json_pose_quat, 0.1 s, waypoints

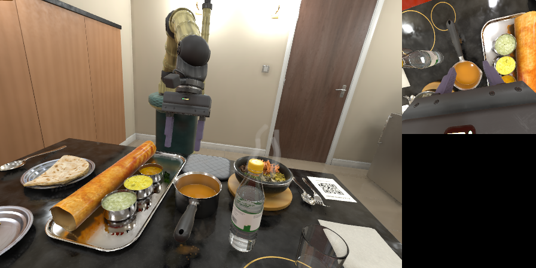R 716 230 212, 29 0 -96, -1 -100 0, 62. Camera 1145 326 391, -94 -12 -32, -15 99 8
{"arm": {"position": [0.716, 0.230, 0.212], "rotation": [0.001, 0.989, -0.007, 0.147], "gripper": 0.062}}

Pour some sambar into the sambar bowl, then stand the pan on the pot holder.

{"arm": {"position": [0.740, 0.262, 0.170], "rotation": [-0.001, 0.983, -0.007, 0.184]}}
